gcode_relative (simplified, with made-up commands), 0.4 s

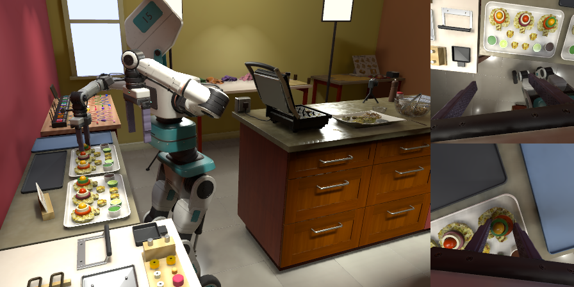R 380 -309 39, 0 -1 -100, -69 -73 1, 54. L 330 340 277, 0 0 -100, 0 -100 0, 128. Base. Camera 749 1414 648, -54 -77 -34, -82 57 0

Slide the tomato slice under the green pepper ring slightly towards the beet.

T1 G91 G1 X2.3 Y3.2 Z0.9 A0.0 B0.0 C0.0 S53.6
